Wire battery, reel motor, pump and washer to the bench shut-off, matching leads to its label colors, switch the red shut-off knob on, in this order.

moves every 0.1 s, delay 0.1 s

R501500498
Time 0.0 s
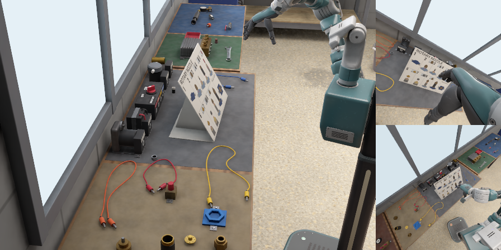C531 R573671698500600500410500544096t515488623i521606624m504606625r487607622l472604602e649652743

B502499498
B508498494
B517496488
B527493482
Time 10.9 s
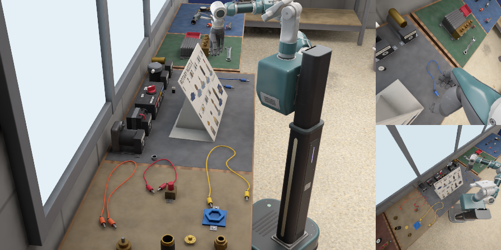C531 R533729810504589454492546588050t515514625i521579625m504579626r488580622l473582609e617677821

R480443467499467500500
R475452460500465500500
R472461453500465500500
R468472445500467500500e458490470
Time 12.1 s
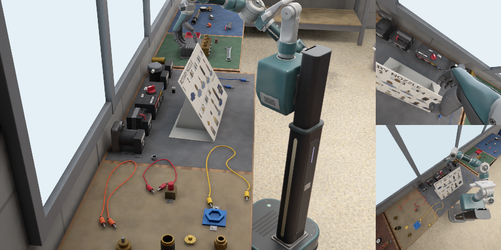C531 R500697752546588488415547523050t515514625i521579625m504579626r488580622l473582609e573668780

R489508478
R496505490
hold
hold
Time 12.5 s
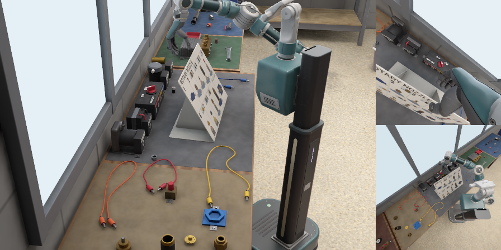C531 R495700742546588490413547518050t515514625i521579625m504579626r488580622l473582609e567671771

hold
hold
hold
R503500500
R503500501
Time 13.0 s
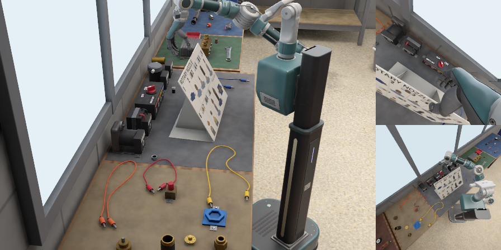C531 R495701742546588490413547518050t515514625i521579625m504579626r488580622l473582609e567671772

hold
hold
hold
R504504498t500503500i500497500m500496500r500497500l500496500
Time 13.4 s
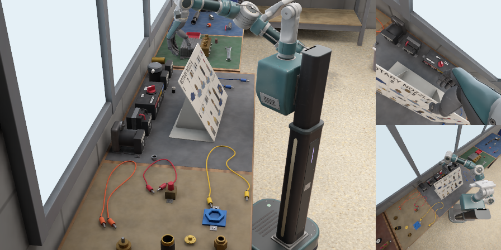C531 R495701742546588490413547518050t515514625i521579625m504579626r488580622l473582609e568671772

R508510498t500509500i500492500m500491500r500492500l500490500
R512517497t500512500i500488500m500487500r500488500l500487500e507501518
R515522497t500512500i500488500m500492500r500488500l500494500e509502521
R517526496t500504500i500495500m500494500r500495500l500495500e509504523
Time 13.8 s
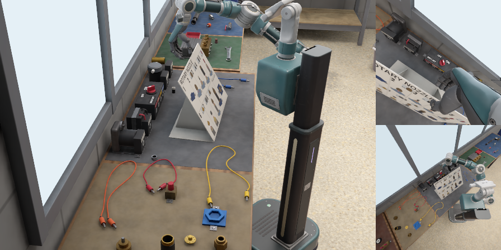C531 R498705741546588490413547518032t515523625i521570625m504569626r488571622l473571609e569671776

R517528496t500504500i500496500r500496500l500497500e508506522
R515526497t501507498i500496499m500496499e506506518
R513522497t500502500i500498500m500499500e505506515
R509515497e503504510
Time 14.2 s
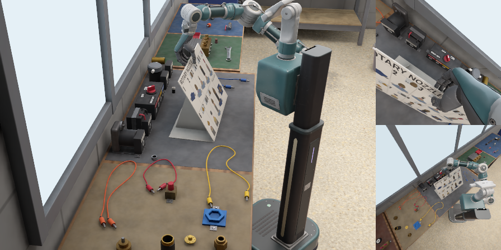C531 R504716740546588490413547518019t515530624i521564625m504565625r488565622l473568609e572673785

R506510497
R504505498
R502502499
hold
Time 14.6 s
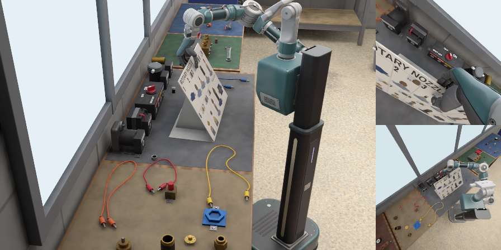C531 R506720740546588490413547518021t515529625i521564625m504565626r488565622l473568609e573674788

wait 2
Rt500503500i500497500m500496500r500497500l500498500
Rt500506500i500495500m500494500r500495500l500496500
Ri500495500m500494500r500495500l500496500
Rt500506500i500494500m500494500r500494500l500496500
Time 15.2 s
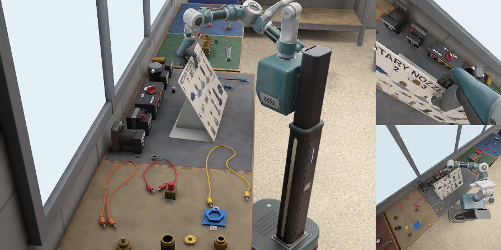C531 R506720740546588490413547518016t515531625i521562626m504562626r488563622l473566609e573674788

Rt500506500i500494500m500494500r500494500l500496500
Rt500505500i500494500m500494500r500494500l500496500
Rt500506499i500494499m500494499r500494500l500496500
Rt500502499i500498499m500498499r500494500l500495500
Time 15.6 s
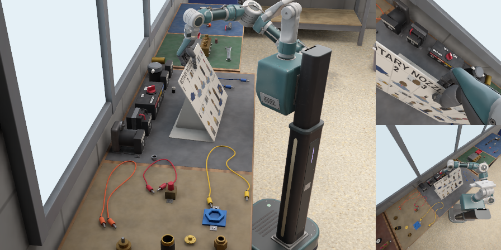C531 R506720740546588490413547518004t515537625i521556626m504555626r488556622l473561609e573674788

Rt502516494i499492497m500495497r500494500l500491500
Rt504530485i499486493m501492495r501495498
R502499499t506539478i498481490m501489494r501492496
R505497499r502491496
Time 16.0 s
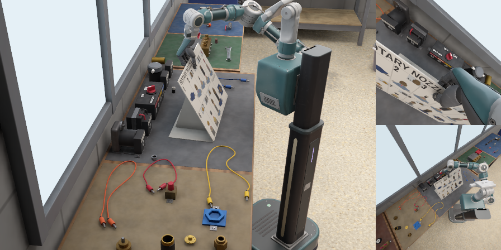C531 R506720740546588490413547518000t515539624i521553625m504553625r487552623l472554609e573674788

R508493498t505537479r501492496l501498499
R513487496l501498499
R516483496i496481491
R516478496
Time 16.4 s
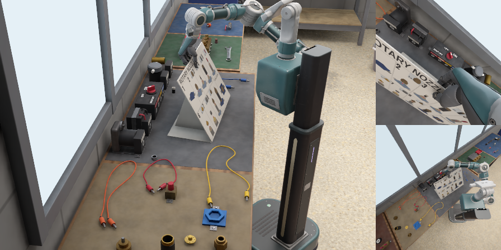C531 R509718739546588490413547518000t516540624i523552625m505552625r487551622l473551609e575673789

R514476497e512483497
R511474497e513479492
R509474498i497479489r501495498e511481491
R506475498e506488493
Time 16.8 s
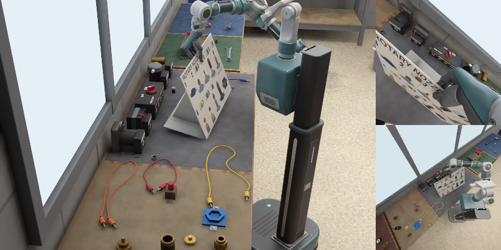C531 R514709738545589490413546518000t516541624i522553625m505552625r487549621l473550608e580666788

R504478498500500499500e503492494
R502484498
R502489498
hold
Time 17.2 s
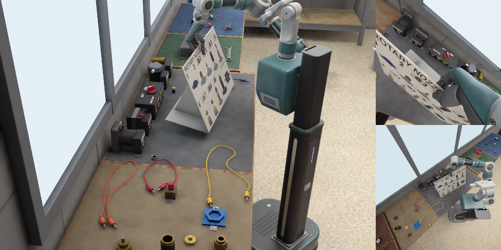C531 R516701738546588490413547518000t517540624i522553625m505551625r487549621l473550608e582662786

hold
hold
hold
Rt503537479i497479489m500492496r501495498
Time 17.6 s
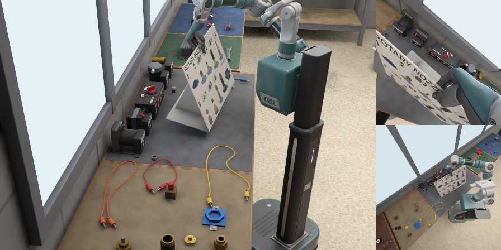C531 R516700738546588490413547518000t517540624i522553625m505551625r487549621l473550608e582662785

hold
hold
hold
R504499509
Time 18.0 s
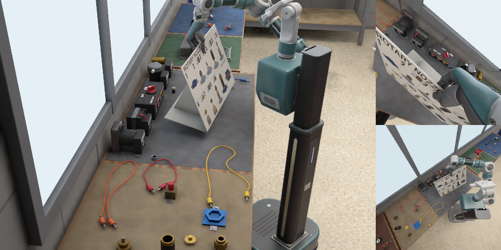C531 R516700738546588490413547518000t516540624i521553625m504551625r487548621l473550608e582662785

R508499521
R514499538500502500500
R519499550500504500500e527504533
R522499556500507500500e533504534
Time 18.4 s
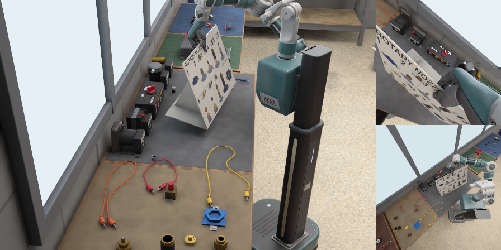C531 R518700745546588490414547518000t516540624i521553625m504551625r487548622l473550608e586663791

R523498557500511499500e534504531
R522498554500516499500t502536479r502495497e533505527
R520498552501520499500e532504523
R519499549501522500500e531503519
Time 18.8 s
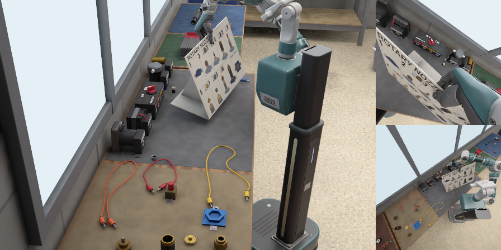C531 R527700768544588483417547531000t516540624i521553625m504551625r487548621l473550608e599664804

R518499547501523500500e530502516
R518499546501523499500r500496498e527503513
R517498546501523499500e525504511
R516498546500523499500e523504510
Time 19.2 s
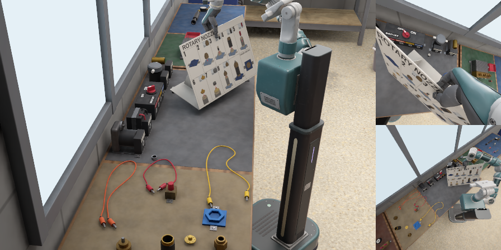C531 R534700788536588470431547555000t516540624i521553625m504551625r488548621l473550608e611665811

R516498546500524500500e521504509
R515499547501524500500e519504508
R515499547501524500500e516505506
R514499546501523499500t502536479m500493496r501495497e513504505
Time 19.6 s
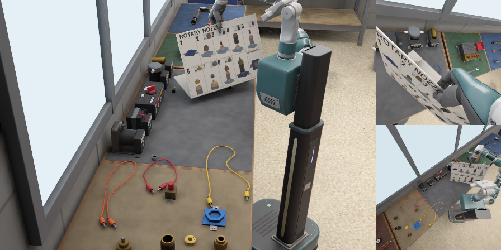C531 R540700806524588460452547574000t516540624i521553625m504551625r488548621l473550608e620667815

R515498546500523499500e511505505
R514498546500523499500e508504504
R515499546500524500500e507505504
R515499546501524500500e505505503
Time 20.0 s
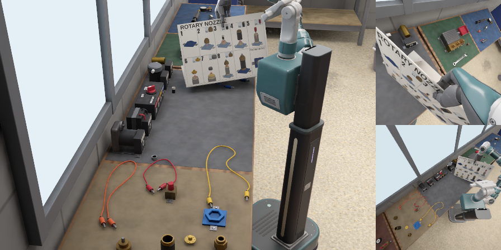C531 R545700826511588454479547585000t516540624i521553625m504551625r487548621l473550608e625669817

R517498547501523500500e502505503
R518499550501519499500e498506503
R518500552500515499500e494508504
R516506549500509499500e493511505
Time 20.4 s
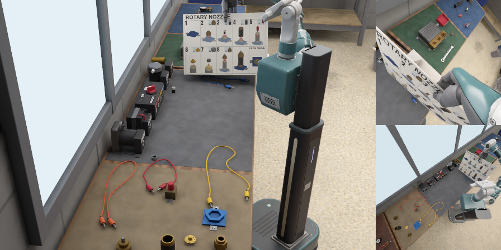C531 R551700846496588453506547588000t516540624i521553625m503551625r487548621l473550608e626670819

R514511542500505500500e493512506
R509514528e496512505
R505513515t501536480i498478489r501496498e499509504
R503515508
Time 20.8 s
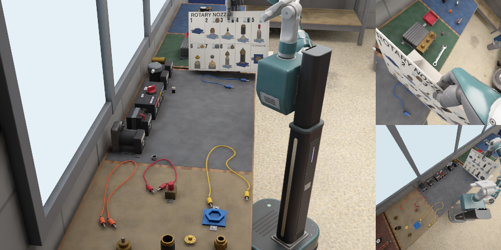C531 R556704863492588453514547587000t516540624i521553625m503551625r487548621l473550608e624674821

R503517509
R504519513
R505518516
R505516516
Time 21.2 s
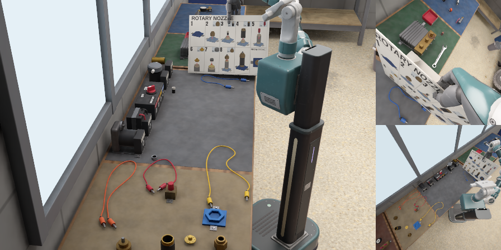C531 R557711868492588454514547587000t516540624i522553625m503551625r487549621l473550608e625678823

R504514514
R504512511t501536479r502492496
R503509508
R502505504
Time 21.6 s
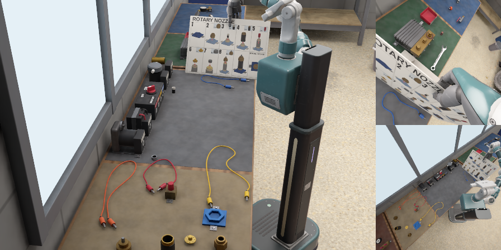C531 R559718875492588453514547587000t515540624i522552625m503552625r487551622l473550608e624682825

R500502500
hold
hold
hold
